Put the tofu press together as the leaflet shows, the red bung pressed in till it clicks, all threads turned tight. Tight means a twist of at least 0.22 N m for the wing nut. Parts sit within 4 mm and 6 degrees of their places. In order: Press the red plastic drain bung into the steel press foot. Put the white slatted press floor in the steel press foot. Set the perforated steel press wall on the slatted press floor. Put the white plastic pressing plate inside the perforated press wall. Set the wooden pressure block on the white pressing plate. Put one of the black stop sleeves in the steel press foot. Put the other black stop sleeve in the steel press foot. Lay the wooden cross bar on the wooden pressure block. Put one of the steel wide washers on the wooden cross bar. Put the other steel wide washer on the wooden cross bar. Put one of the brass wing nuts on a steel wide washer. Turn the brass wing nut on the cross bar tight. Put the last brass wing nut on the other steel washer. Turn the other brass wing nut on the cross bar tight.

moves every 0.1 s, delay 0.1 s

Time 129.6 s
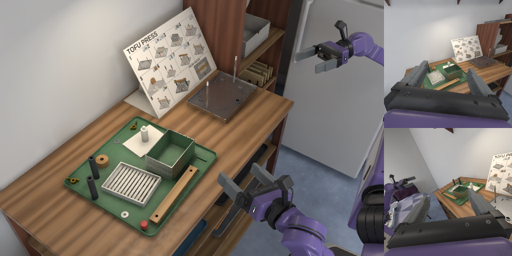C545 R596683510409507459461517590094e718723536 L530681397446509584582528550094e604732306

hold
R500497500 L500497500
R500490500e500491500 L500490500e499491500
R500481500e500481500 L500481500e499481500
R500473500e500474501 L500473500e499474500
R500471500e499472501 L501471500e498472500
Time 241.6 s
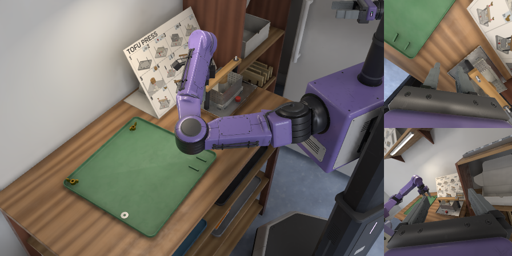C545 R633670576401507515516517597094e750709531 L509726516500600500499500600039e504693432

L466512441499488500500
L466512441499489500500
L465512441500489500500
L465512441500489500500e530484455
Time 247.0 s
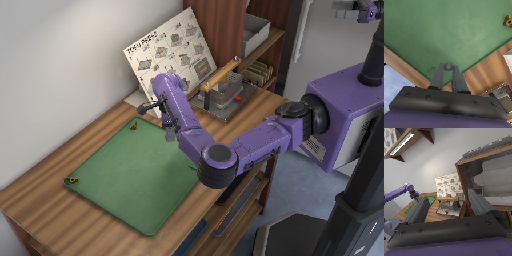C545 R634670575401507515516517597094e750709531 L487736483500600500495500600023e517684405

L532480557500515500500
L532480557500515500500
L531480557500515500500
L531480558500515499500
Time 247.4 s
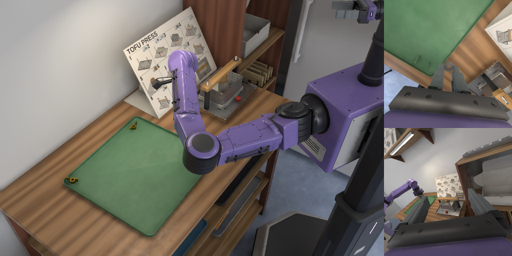C545 R633670576401507515516517597094e750709531 L498730502500600499513501599023e508689420

L532480558501515499500e487512564
L532480558501516500500e491508566
L532481557501516500500e496501566
L532483557500515500500
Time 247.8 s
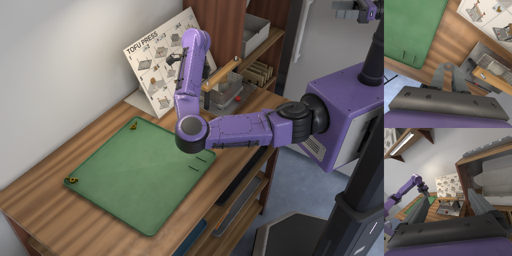C545 R633670576401507515516517597094e750709531 L509723522500600500531500595023e503693442

L531488554501514500500
L524504542501511500500
L515518527501507500500
L507521512501504500500
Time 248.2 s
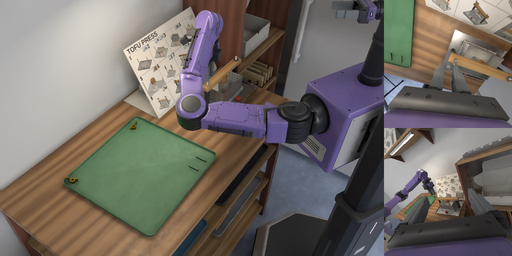C545 R634670576401507515516517597094e750709531 L519719540500600499547500588023e504691463

hold
hold
hold
L500500500
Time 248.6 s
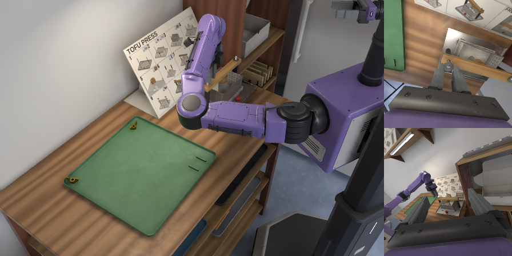C545 R633670575401507515516517597094e750709531 L521724543500600500550500587023e504694465

hold
L499502500
L499507499
L500510499
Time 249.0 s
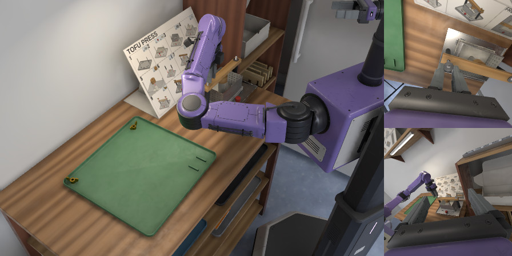C545 R634670576401507515516517597094e750709531 L521724543500600500550500587023e504694465

L500510500
L500508500
hold
hold
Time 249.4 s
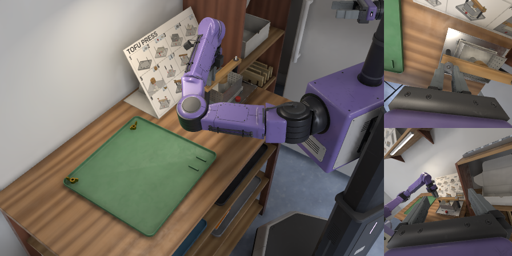C545 R634670576401507515516517597094e750709531 L521727543500600500550500587023e504695464

hold
L500505500
L500510500
L500512500
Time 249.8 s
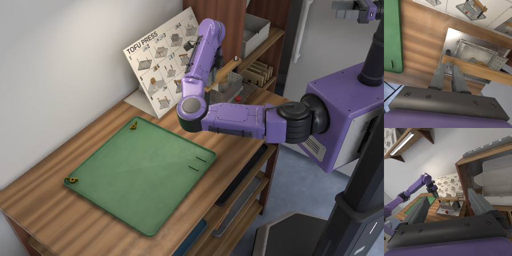C545 R634670576401507515516517597094e750709531 L521728543500600500550500587023e504696464

L500509500
L500505500
L500502500500500501514
hold
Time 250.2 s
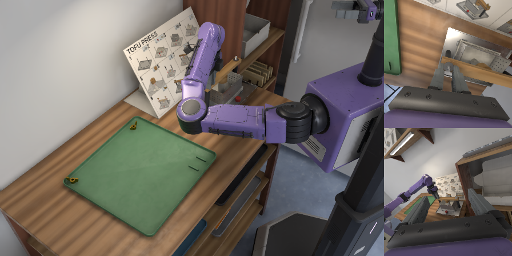C545 R634670576401507515516517597094e750709531 L521731543500600500550500587023e504697464

hold
hold
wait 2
L500484500
L497470499500500501500
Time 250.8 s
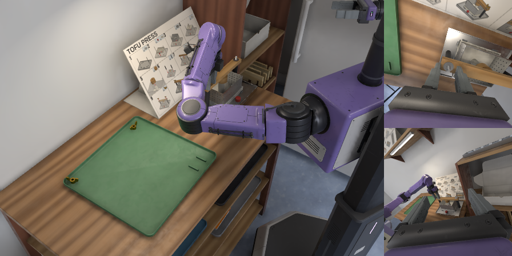C545 R634670576401507515516517597094e750709531 L521731543499600500550500587037e504697464

L483468494502500504500
L467480489504501507500
L452497483506502509500e495499468
L443510480506502509500e496505462
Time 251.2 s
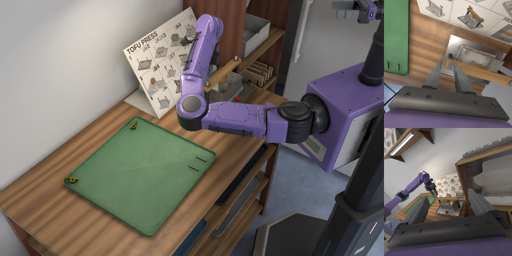C545 R634670576401507515516517597094e750709531 L514722541494600503550500586037e504692462

L438517478505502509500e498510462
L437519478505501509520e500508461
L438520478505501509500
L438520477506501510500
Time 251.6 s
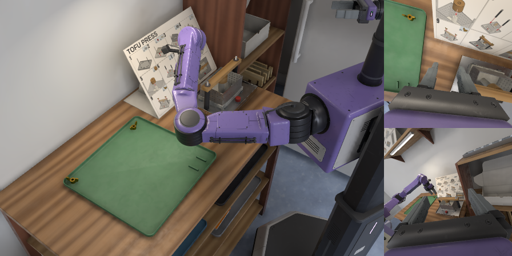C545 R633670576401507515516517597094e750709531 L493728534484598510552500585057e503695449

L438520478506502510500
L437520478506502510500
L437520478506502509500
L437520478506501509500
